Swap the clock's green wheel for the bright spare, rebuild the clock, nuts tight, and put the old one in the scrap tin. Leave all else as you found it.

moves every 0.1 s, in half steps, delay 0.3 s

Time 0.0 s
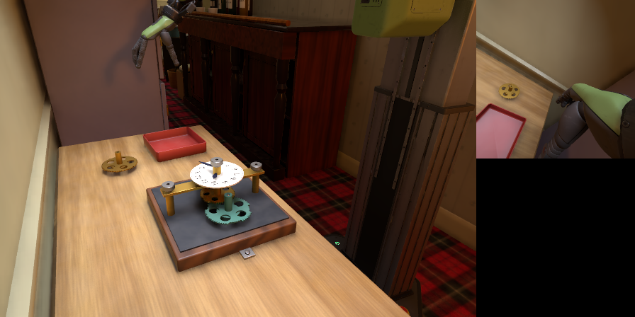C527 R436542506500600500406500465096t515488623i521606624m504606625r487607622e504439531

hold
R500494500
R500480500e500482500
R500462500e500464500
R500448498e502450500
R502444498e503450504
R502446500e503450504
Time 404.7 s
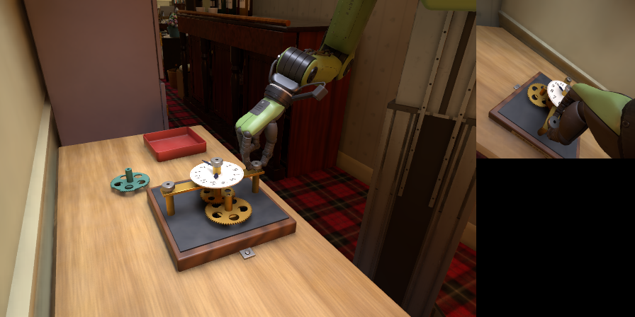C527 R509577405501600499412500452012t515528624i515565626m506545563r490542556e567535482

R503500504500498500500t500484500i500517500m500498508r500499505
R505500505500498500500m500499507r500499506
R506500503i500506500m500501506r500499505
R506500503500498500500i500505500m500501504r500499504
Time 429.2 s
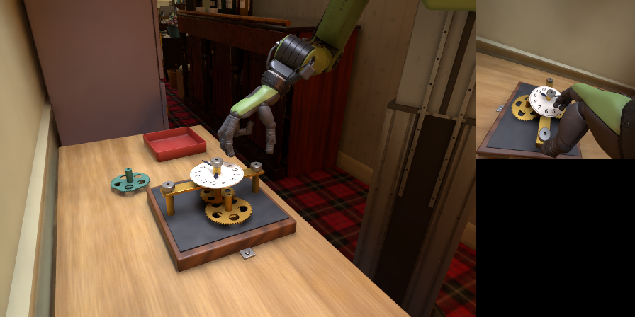C527 R504570407503598478401500485069t515506624i523589625m506591625r490540566e559530488

R394518525510528501500t500508500i500495500m500488500
R394522525510526501500t500502500i500495500m500495500
R394526525510522501500t500502500m500496500
R394526525510518501500t501503499m500498499
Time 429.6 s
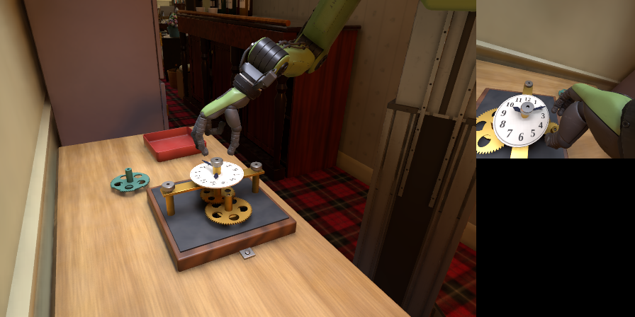C527 R485572411498599484400499505039t515520624i523573625m506576625r490540566e547530483

R396526527510514501500t502516496i499492498m500492497r500500498
R396526527508510501500t501504499i500497499m500498499r500499500
R398526525508504501500t501513497i500493498m500494498r500500498
R402526524508500501500t499492502i501505501m500504502r500500501
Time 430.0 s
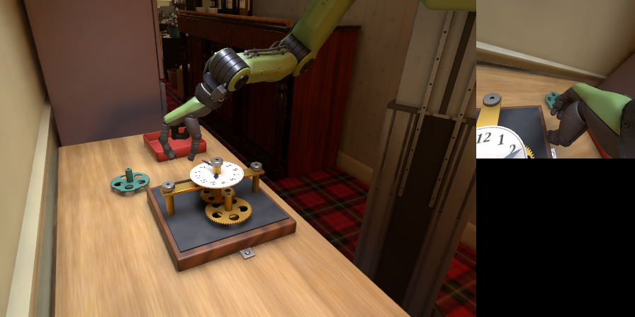C527 R463578416496600491402498521029t515524624i523568625m506569625r490540566e536530474

R417522522508498501500
R433516518506496501500
R454510514504494502500
R470506510
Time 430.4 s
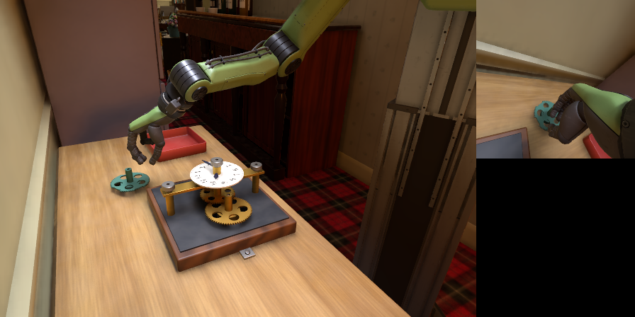C527 R442584421495600498403496525013t516535622i523562624m506563623r490540565e526528463

R487502506502498500500
hold
hold
hold
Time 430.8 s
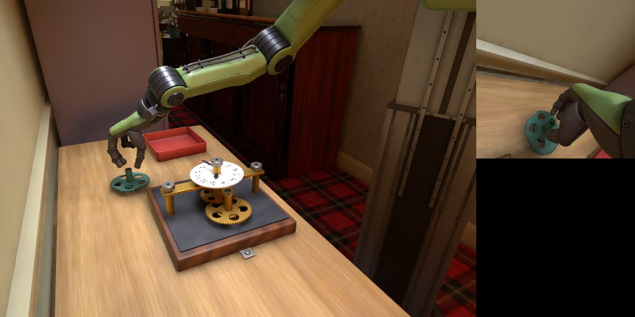C527 R431587423495600500403495523027t515526624i524568625m506568625r490540566e520525457

R500510502500496502500
R498524504500494502500
R500530502500494500500
R500526500500494500500
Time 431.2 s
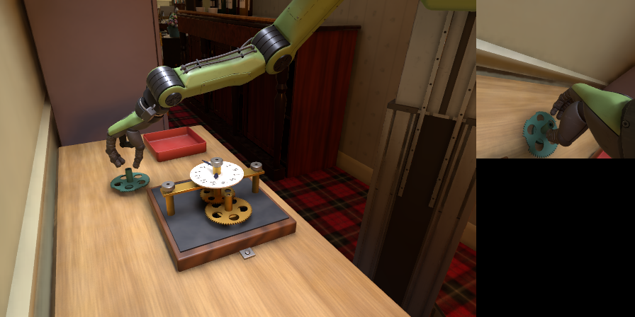C527 R431587424495600501403495522027t515526624i524568625m506568625r490540566e520525456

hold
R500504500
R500500500
hold
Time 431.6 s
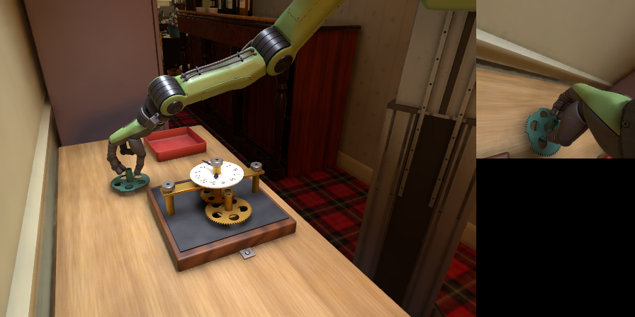C527 R431592424495600501402495518027t515526624i524568625m506568625r490540566e520526455

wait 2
R500502500500498500500
hold
R500500500500500500500
hold
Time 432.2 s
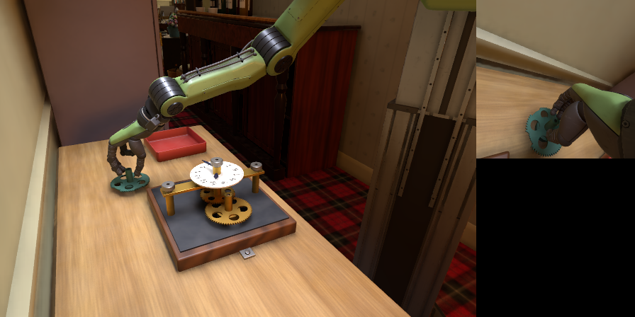C527 R431593424495600501402495517027t515526624i524568625m506568625r490540566e520526455

hold
Rt500504500i500497500m500496500
Ri500496500m500495500
Rt500504500i500496500
Rt500504500i500496500m500495500
Ri500496500m500495500
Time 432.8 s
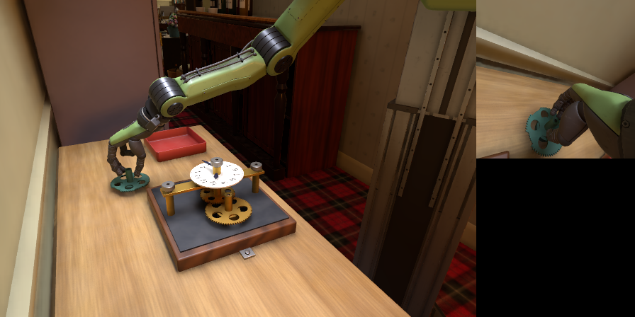C527 R431593424495600501402495517024t515527624i524567625m506566625r490540566e520526455

Rt500503500i500496500m500495500
Rt500503500i500496500m500495500
Rt500504500i500496500m500495500
Ri500495500m500495500
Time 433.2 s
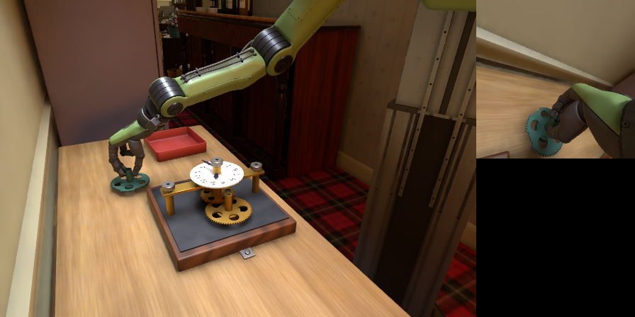C527 R431593424495600501402495517014t515532624i524562625m506560625r490540566e520526455

Rt500501500i500499500m500499500
Rt500507498i499497499m500497498r500500499
Rt501513495i498495497m500494496r500500497
Rt502517494i498492497m500492496
Rr500500497
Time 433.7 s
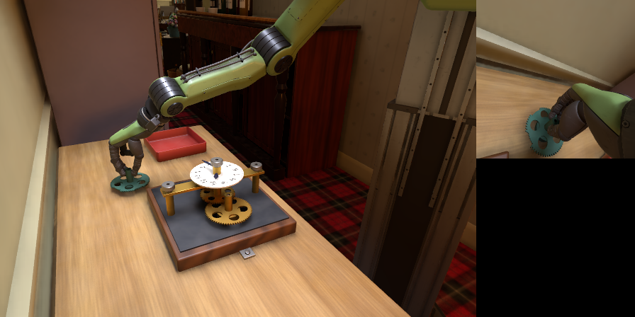C527 R431593424495600501402495517009t515533625i524558626m506556626r490540566e520526455

R500498498i499492497m499492496r500500497
R500488498500502500500
R502478498500506500500r500500497
R505464493500506500500
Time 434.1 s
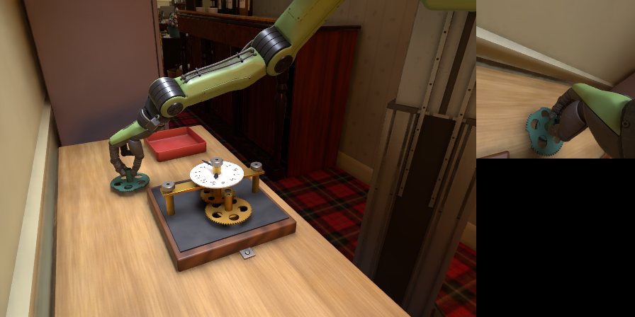C527 R431593424495600501402495517007t515535624i524558625m507556625r490540562e520526455

R512456481500504500500t500516495r500501497
R525454465500496500500
R534462454500490500500
R537474450500486500500r500501498
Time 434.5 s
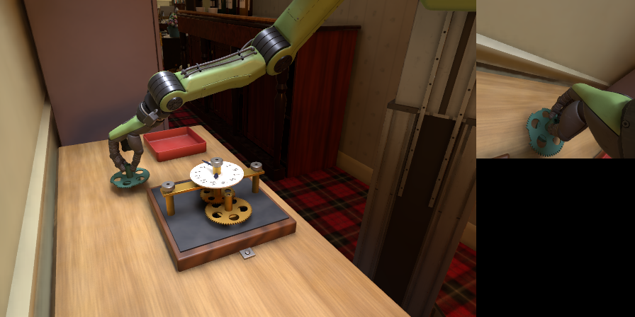C527 R431588423495600501402495520006t516535624i524557625m506555625r490540559e520525456

R534482454500484500500
R527490463500486500500
R517494474500490500500
R510498485
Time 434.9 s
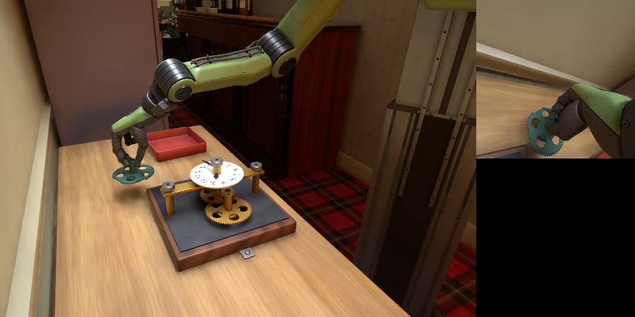C527 R438581415495600501401495513006t516536624i524558625m506555625r490542557e523527457

hold
hold
hold
B500500496
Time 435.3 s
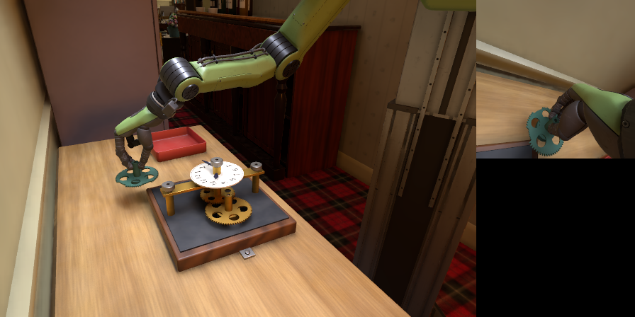C527 R441581410495600500400495507006t516536624i524558625m506555625r490542556e525529457

B500500485
B500500468
R502498502 B500500451
R501498504 B500500439
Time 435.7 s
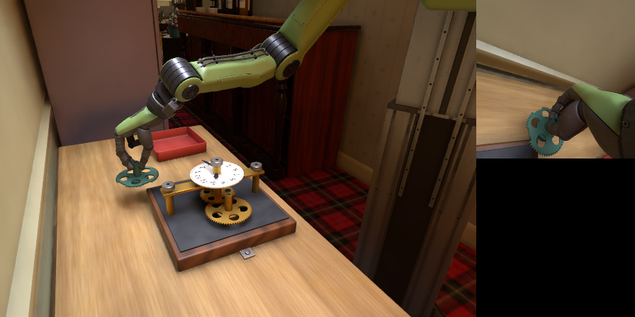C527 R441581411495600500400495508006t516536624i524558625m506555625r490542556e525529457

R501498504 B500500431
B500500427
B500500427
B500500433
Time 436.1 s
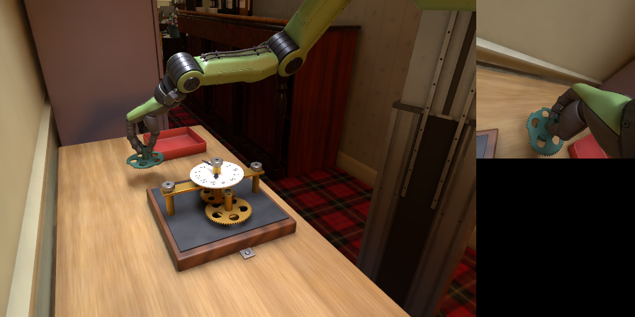C527 R440581437495600501403495522006t516536624i524558625m506555625r490542556e529529468

Rt499515494r500501500 B500500443
B500500456
R501496496 B500500472
hold
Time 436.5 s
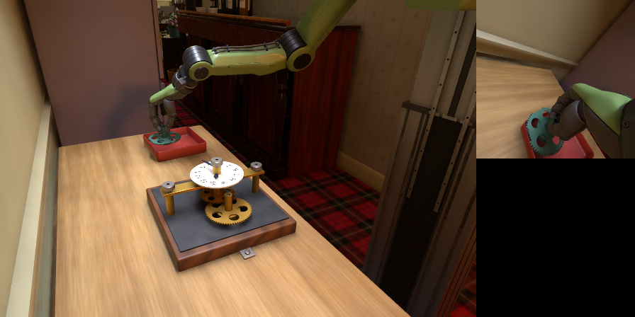C527 R445581472495600502409495541006t516536624i524558625m506555625r490542556e539529485

R499496494
hold
hold
hold
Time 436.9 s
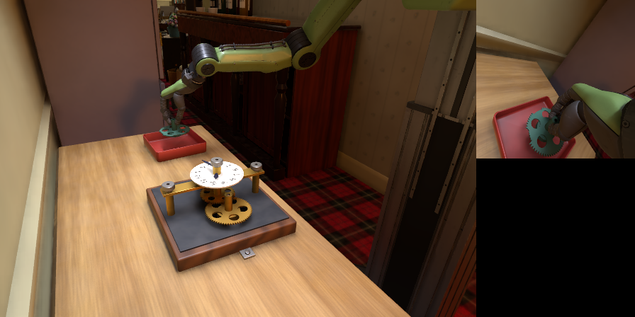C527 R449581484495600502412495547006t515536624i524557625m506555625r490543556e545529491

R502498500500500500500
R498502502
R496506503
hold
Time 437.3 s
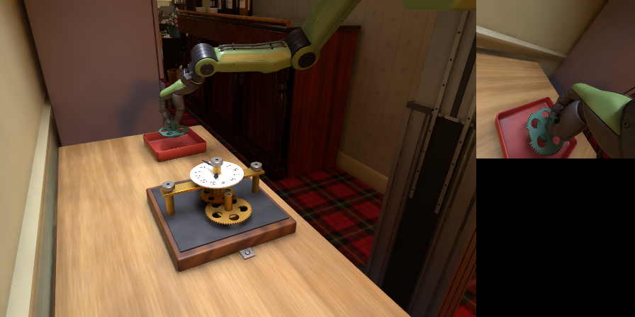C527 R449581483496600502412495547006t515536624i524557625m506555625r490543556e545529491

R500500500
hold
hold
R500510500500496502500
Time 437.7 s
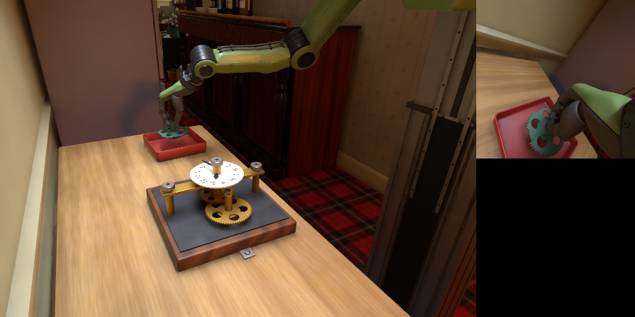C527 R448582483496600502412495547006t515536624i524557625m506555625r490543556e544529491

R502522500500494502500
R504536501500492502500
R504538499498490504500
R502532498
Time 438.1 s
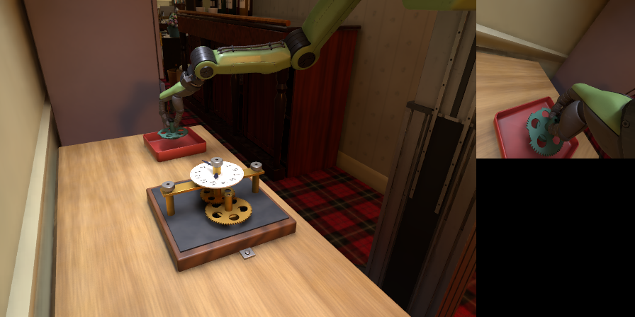C527 R448584483495600502411495546006t515536624i524557625m506555625r490543556e544529491

R502520498500494502500
R500508500
R502502500
hold
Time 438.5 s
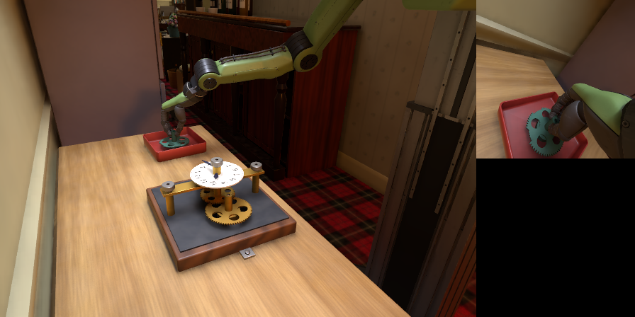C527 R448591483493600501409494541006t515536624i524557625m506555625r490543556e546530490

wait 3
R500500500t500508498i499496499m500496499
Rt500499500i500499500m500499500
Rt500498500i500502500m500502500
Rt500498500i500503500m500503500
Rt500497500i500504500m500504500
Rt500492500i500508500m500510500r500499502
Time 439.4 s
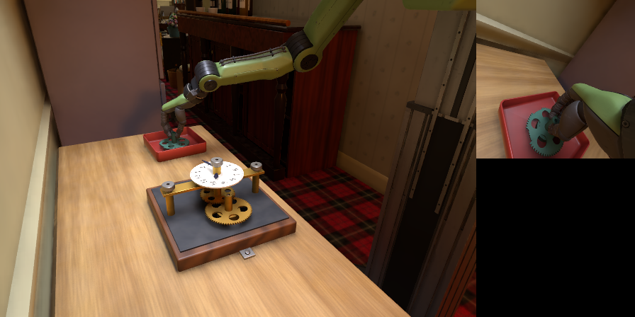C527 R448592483493600501409493540008t515534624i524558625m506556626r490543556e546530489

Rt500493500m500509500r500499505
Rr500499505
Rm501503500r500499505
Rr500499505
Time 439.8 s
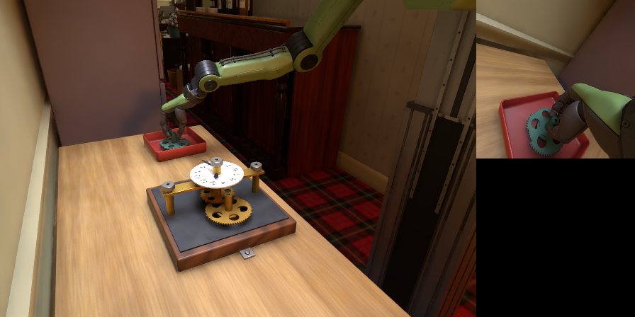C527 R448592483493600501409493540020t515529624i524564625m506563625r490542557e546530489

Ri499501500r500499504
Rr500499503
hold
hold
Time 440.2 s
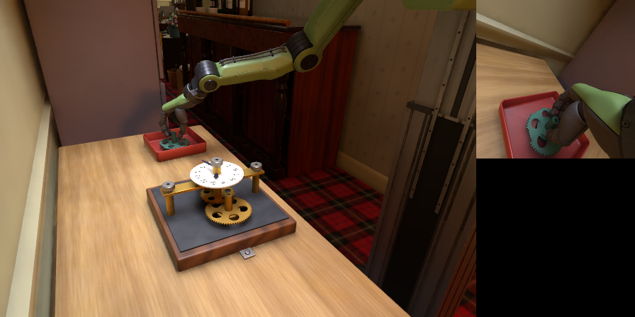C527 R448592483493600501409493540027t515526624i524567625m506568625r490541564e546530489

R500490500500504498500t500491500i500509500m500509500
R500476500499510496500t500483500i500517500m500518500
R500458500499516496500t500475500i500524500m500524500
R504446499499522494500t500479500i500520500m500520500
R514432500499528494500
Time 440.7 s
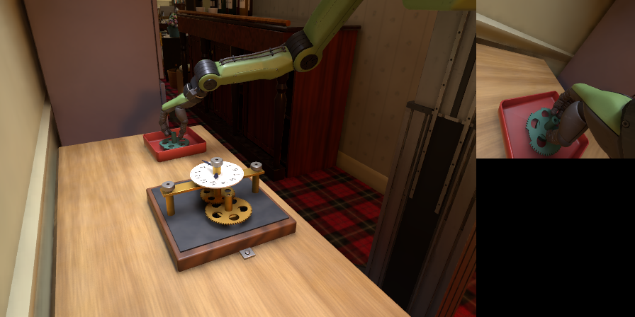C527 R448591483494600501409494542035t515522624i523572625m507572625r490540566e546530489

R528422502499532494500
R546420504499534494500
R558426503499536496500
R558438503500532498500
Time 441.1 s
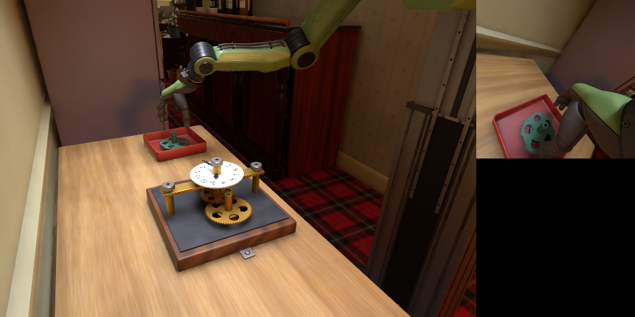C527 R451579484498600500417498556082t515498624i523595625m507595626r490540566e544529491

R550450502500526500500
R536466503500520498500
R522480501500514498500
R510490499
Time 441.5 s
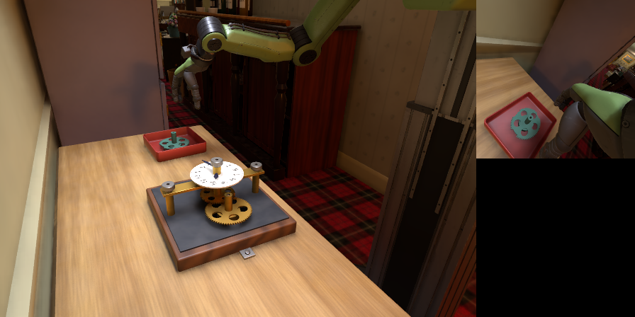C527 R462564484499600500433500574083t515497624i523596625m507596626r490540566e546527496

hold
R500500500500500500500
R500500500
hold
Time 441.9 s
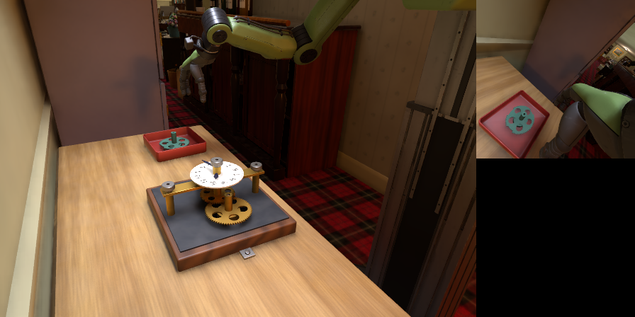C527 R466560485500600500439500579083t515497624i523596625m507596626r490540566e547526498

hold
hold
hold
hold
